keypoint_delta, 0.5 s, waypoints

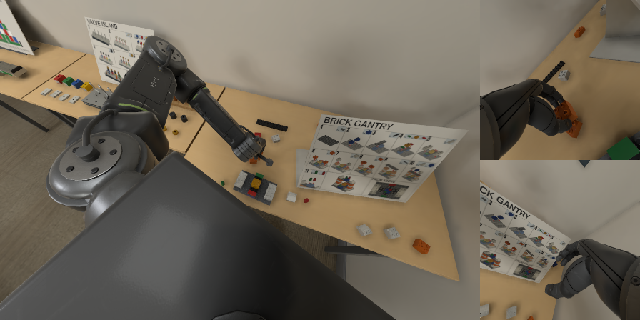R 524 291 108, 0 100 0, 46 0 89, 44, tips 13 11 105, 20 68 105, 6 68 106, -8 34 56, -17 33 50. L 75 571 340, 1 100 0, -44 1 -90, 26, tips 12 -20 104, 20 -58 105, 5 -58 105, -9 -36 47, -18 -35 43. Base. Camera 1417, 0 88 48, 100 0 0

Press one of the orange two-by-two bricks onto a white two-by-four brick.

R500500499498500497502500505t500500500i499500501m500500500r500500500l500500500 L500500500507499512494499486t502481494i499510497m500510497r500500500l500500500 B387494505
